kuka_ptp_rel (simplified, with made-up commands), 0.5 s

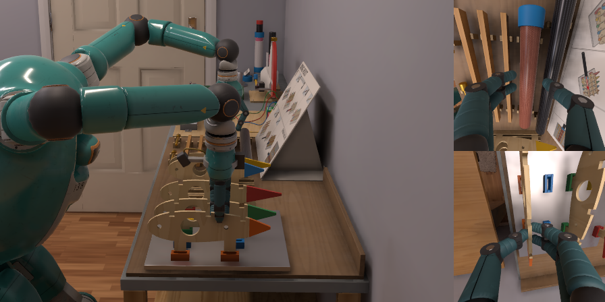R joints 120 95 -88 102 112 -83 -58, 490 -349 122, -1 13 -99, 1 99 13, 0, tips 0 -8 144, 12 8 146, -12 8 146. L joints 132 96 -109 97 -74 78 24, 507 422 95, 3 0 -100, 100 1 3, 42, tips 0 30 146, 12 -29 147, -12 -29 147. Torso joints 377. Base. Camera 504 -1585 628, 0 96 -29, 100 0 1

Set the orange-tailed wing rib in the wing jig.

R: PTP_REL {A1 -1.45, A2 -0.14, A3 -0.35, A4 0.55, A5 -0.69, A6 1.79, A7 0.03}
R: SET_thumb({thumb_x 0.0, thumb_y -1.1, thumb_z 1.6})
R: SET_index({index_x 0.0, index_y -1.9, index_z -0.8})
R: SET_middle({middle_x 0.0, middle_y -0.9, middle_z -0.9})
L: GRIP(42.6)
